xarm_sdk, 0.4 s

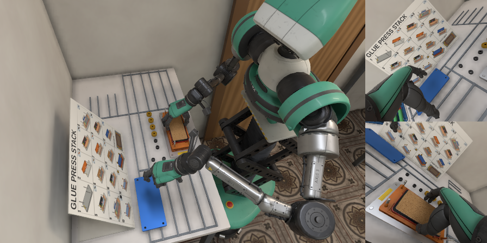R 382 -75 60, 1 1 -100, 100 0 1, 67, tips 15 6 124, 24 89 126, 6 88 125, -10 40 61, -21 40 55. L 496 191 120, -1 0 -100, -95 32 1, 96, tips 15 9 124, 24 -102 125, 7 -102 125, -10 -40 66, -21 -39 60. Base. Camera 585 576 948, -21 -59 -78, -97 25 6
right.set_servo_cartesian([382.4, -74.8, 59.5, 179.3, -0.4, 90.2])
right.set_gripper_position(595)
right.move_thumb(14.6, 6.3, 124.5)
right.move_index(23.6, 88.6, 125.6)
right.move_middle(6.5, 88.5, 125.1)
right.move_ring(-9.7, 40.2, 60.6)
right.move_little(-21.1, 39.8, 54.7)
left.set_servo_cartesian([495.8, 190.7, 119.7, 179.5, -0.4, -108.6])
left.set_gripper_position(850)
left.move_thumb(15.3, 8.9, 124.0)
left.move_index(24.2, -102.1, 125.5)
left.move_middle(6.6, -102.4, 125.5)
left.move_ring(-10.2, -40.1, 65.7)
left.move_little(-21.2, -38.8, 59.8)
base.move(0.0, 0.0, 0.0)

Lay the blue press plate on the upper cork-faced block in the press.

right.set_servo_cartesian([381.6, -74.7, 68.3, 179.2, -0.4, 90.2])
right.set_gripper_position(651)
right.move_thumb(14.6, 2.2, 124.4)
right.move_index(23.6, 91.3, 125.6)
right.move_middle(6.5, 91.3, 125.1)
right.move_ring(-9.6, 40.1, 64.1)
right.move_little(-21.2, 38.8, 57.7)
left.set_servo_cartesian([500.0, 192.6, 114.3, 179.5, -0.4, -107.1])
left.move_thumb(15.3, 11.0, 123.0)
left.move_index(24.2, -104.1, 124.5)
left.move_middle(6.6, -105.4, 125.5)
left.move_ring(-10.3, -40.0, 65.7)
left.move_little(-20.9, -38.9, 59.9)
base.move(0.1, 0.0, 0.0)
